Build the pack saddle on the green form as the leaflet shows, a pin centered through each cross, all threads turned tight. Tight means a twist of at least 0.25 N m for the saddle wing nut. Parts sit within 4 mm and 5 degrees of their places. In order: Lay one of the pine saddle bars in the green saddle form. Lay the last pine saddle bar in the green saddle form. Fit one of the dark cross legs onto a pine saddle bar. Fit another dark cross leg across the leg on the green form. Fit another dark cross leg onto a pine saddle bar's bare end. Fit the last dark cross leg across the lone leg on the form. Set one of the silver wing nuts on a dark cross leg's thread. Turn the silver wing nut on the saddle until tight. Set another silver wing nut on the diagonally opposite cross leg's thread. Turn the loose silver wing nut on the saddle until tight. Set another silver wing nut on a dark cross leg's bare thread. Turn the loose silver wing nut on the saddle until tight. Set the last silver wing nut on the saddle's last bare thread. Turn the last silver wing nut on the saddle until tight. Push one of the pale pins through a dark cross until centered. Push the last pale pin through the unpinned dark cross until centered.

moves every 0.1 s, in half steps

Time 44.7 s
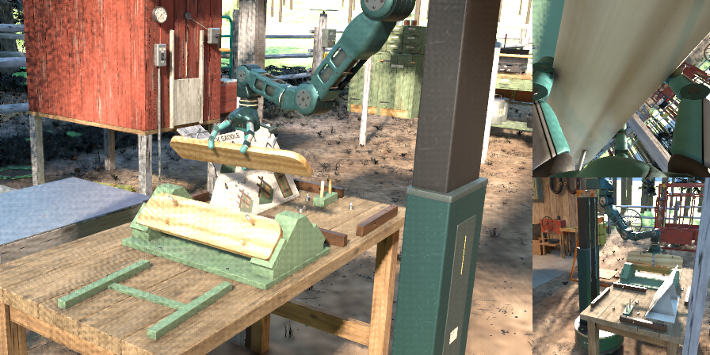C514 R473600705469576442462434435131t500403645i555532653m447531653e530555679

Rt497555510i491474499m530468492
Rt497555510i491474499m531468492
Rt497555510i491474499m531468492
Rt497555510i491474499m531468492
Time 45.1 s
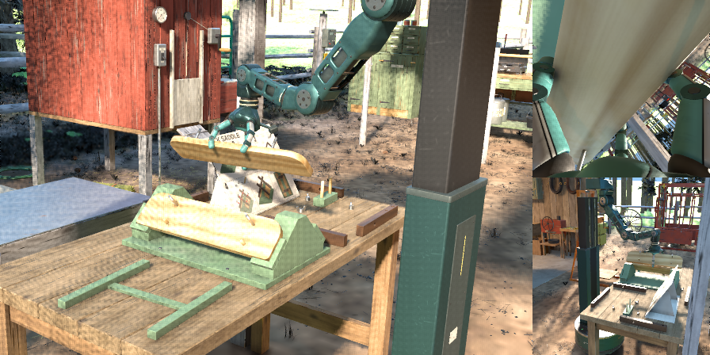C514 R473600704469576443462435435131t500403645i555532653m447531653e530555679

Rt497555510i491474499m531468492
Rt497555510i492474499m531468492
Rt497555511i492474500m531468493
Rt497555511i491474500m531468493
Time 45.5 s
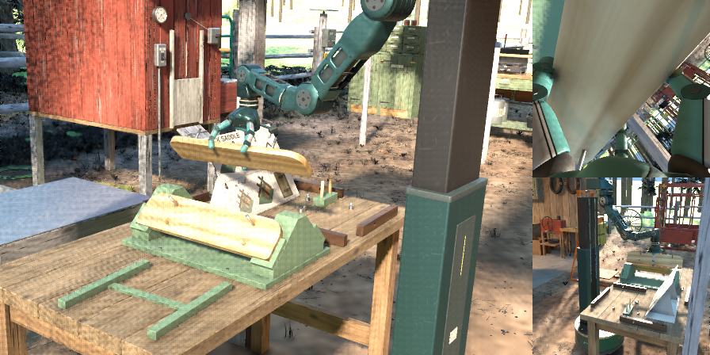C514 R473600704469576443462435435131t500403645i555532653m447531653e530555679

Rt497555511i491474500m531468493
R502498501t497556511i491474500m531468493 B500500500
R511520498500502500500t497555511i491473500m531468493
R524548494497504501500t497555511i491473500m531468493
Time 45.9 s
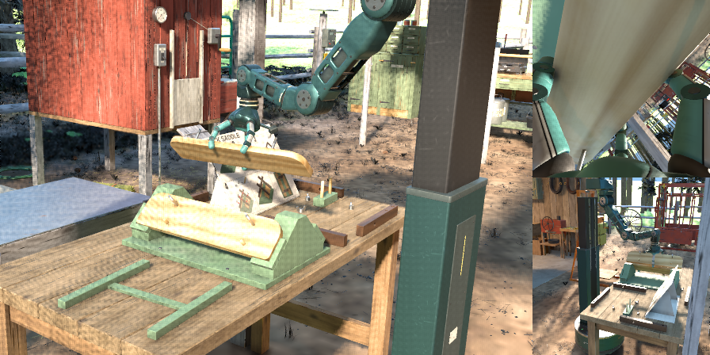C514 R473600704468576443462435435132t500403645i555532653m447531653e531555679

R541582487493504502500t497555511i491473500m531468493
R551604482493506502500t497555510i491473499m531468492
R550608478493508502500t497555510i491473499m531468492
R540594476495508502500t497555511i491473500m531468493
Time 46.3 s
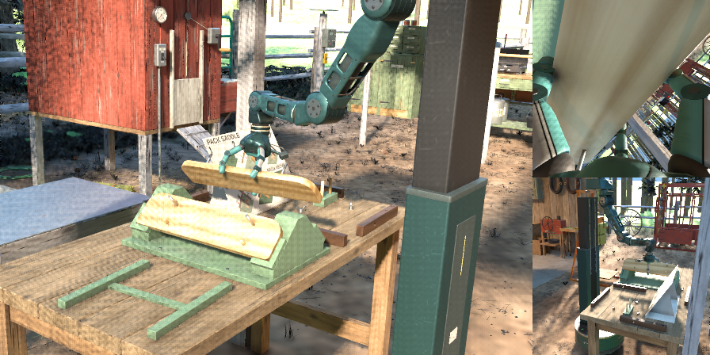C514 R482621701465572440460430440131t500403645i555532653m447531653e538561675

R518570474t497555511i491473500m531468493
R497550471t497555511i492473500m531468493
R488524481t497555510i491473499m531469492
R493508491t497555510i491473499m531468492
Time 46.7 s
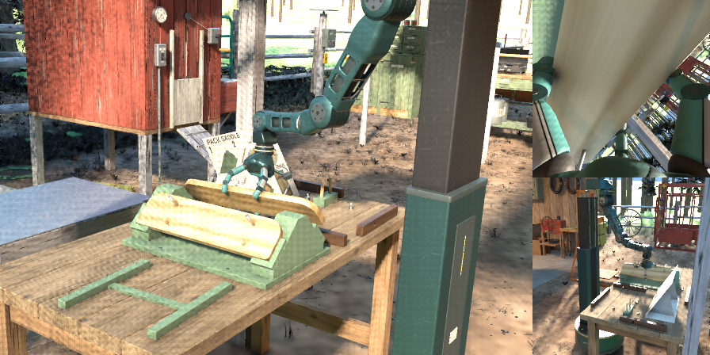C514 R484632696463570439460429442131t500403645i555532653m447531653e540563672

Rt497555511i491473500m531469493
Rt497555511i491473500m531469493
Rt497555511i491473500m531469493
R502496501t497555511i491473500m531469493
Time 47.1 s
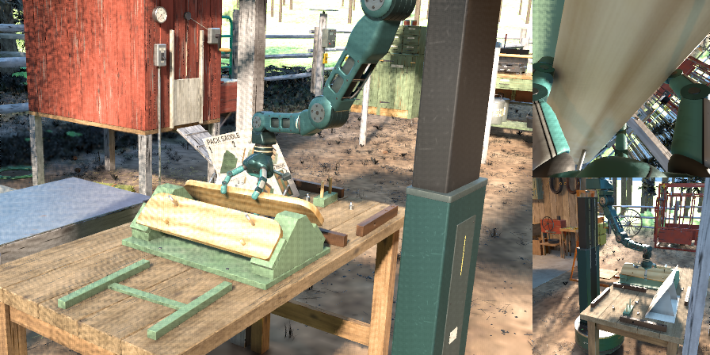C514 R483632696463571440460429442131t500403645i555532653m447531653e540563672

Rt497555511i491473500m531469493
R502496501t497555511i491473500m531469493
Rt497555510i491473499m531469492
R502496501t497555510i491473499m531469492
Rt497555511i491473500m531469493
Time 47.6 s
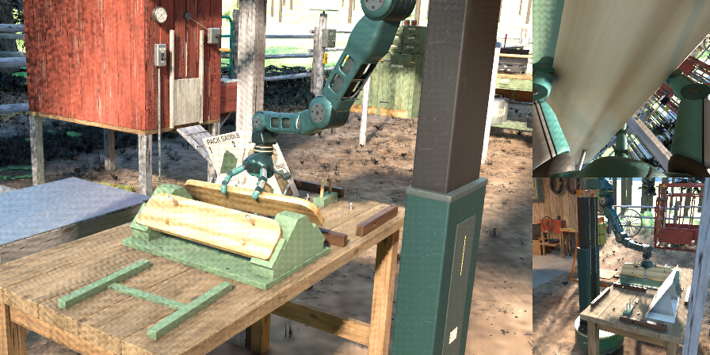C514 R483632696463571440460429442131t500403645i555532653m447531653e540563672

Rt497555511i491473500m531469493
R499498497500500500500t497555511i491473500m531469493
R493500491497498501500t497555511i491473500m531469493
R488502485496498501500t497555511i491473500m531469493
R490506488t497555511i491473500m531469493
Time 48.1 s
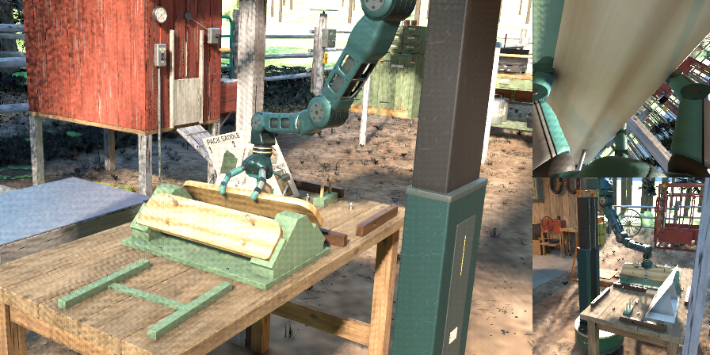C514 R482633694463570438461428443131t500403645i555532653m447531653e539562672

R491506495500500500500t497555511i491473500m531469493
R493504502t497555510i491473499m531469492
R494502504t497555510i491473499m531469492
R496506501502502501500t497555511i491473500m531469493
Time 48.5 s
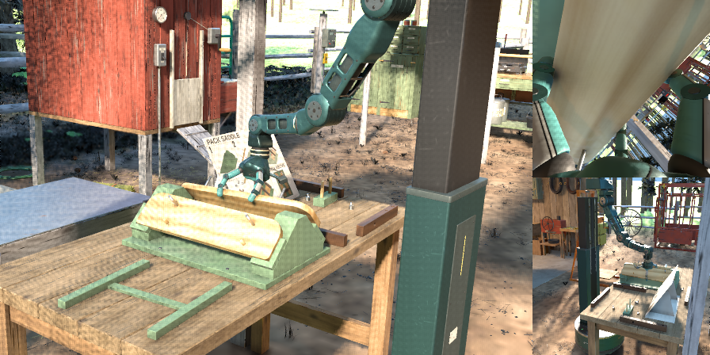C514 R480634693463569438461428443131t500403645i555532653m447531653e537561673

R495508496503504503500t497555511i491473500m531469493
R498510493503504503500t497555511i491473500m531469493
R502510494503504503500t497555511i491473500m531469493
R503510497t497555511i491473500m531469493
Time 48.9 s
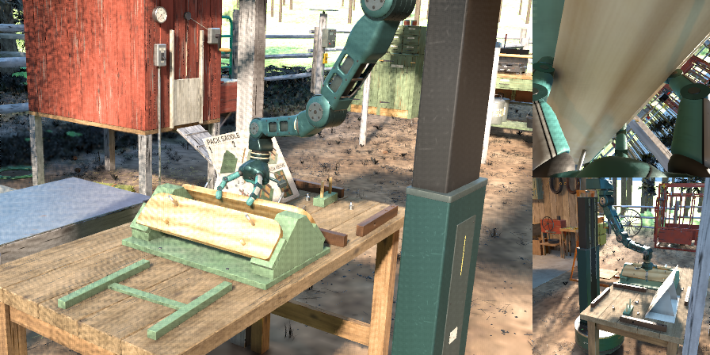C514 R479636693460569439461427443131t500403645i555532653m447531653e538562672

R503508499t497555511i491473500m531469493
Rt497555510i491473499m531469492
Rt497555510i491473499m531469492
Rt497555510i491473499m531469492
Rt497555511i491473500m531469493
